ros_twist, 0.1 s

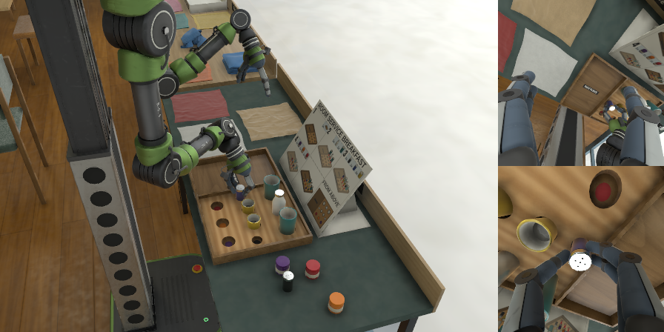R 326 -36 60, 0 -1 -100, -67 74 0, 24, tips 0 -24 145, 12 16 146, -12 19 146. L 447 253 302, 0 0 -100, 50 -87 0, 126, tips 0 75 145, 12 -74 147, -12 -74 147. Base. Camera 101 -1199 1135, 17 76 -63, 97 -22 -1

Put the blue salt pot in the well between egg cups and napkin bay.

right_twist: {linear: {x: 0.000, y: 0.000, z: 0.000}, angular: {x: 0.00, y: 0.00, z: 0.00}}
right_gripper: {position: 0.025}
right_thumb: {thumb_x: 0.000, thumb_y: -0.030, thumb_z: 0.005}
right_index: {index_x: 0.000, index_y: 0.017, index_z: 0.001}
right_middle: {middle_x: 0.000, middle_y: 0.031, middle_z: 0.006}
left_twist: {linear: {x: 0.000, y: 0.000, z: 0.000}, angular: {x: 0.00, y: 0.00, z: 0.00}}
left_gripper: {position: 0.126}
left_thumb: {thumb_x: 0.000, thumb_y: 0.000, thumb_z: 0.000}
left_index: {index_x: 0.000, index_y: 0.000, index_z: 0.000}
left_middle: {middle_x: 0.000, middle_y: 0.000, middle_z: 0.000}
cmd_vel: {linear: {x: 0.000, y: 0.000}, angular: {z: 0.00}}
